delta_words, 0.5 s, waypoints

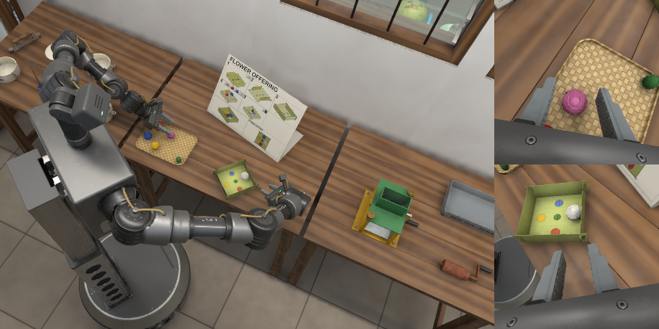R 169 1651 815, -45 67 59, 80 0 60, 28. L -250 1698 1133, 68 73 -7, -11 0 -99, 49. Base. Camera 1768, 5 87 49, 100 -5 0

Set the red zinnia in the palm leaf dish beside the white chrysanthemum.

R right 0 L left 55 down 1 away 33 cw 3 B501500500
